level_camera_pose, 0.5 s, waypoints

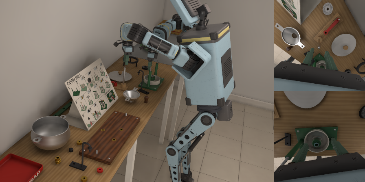R 189 897 2100, 0 100 0, 17 0 99, 76. L 6 808 1940, 0 100 0, -24 0 97, 36. Base. Camera 1020, 5 47 88, 99 -10 0
R547724775500600500517500599076 L501702735500600500476500597036 B500500500

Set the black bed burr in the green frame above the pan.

R537713799500600499548500588076
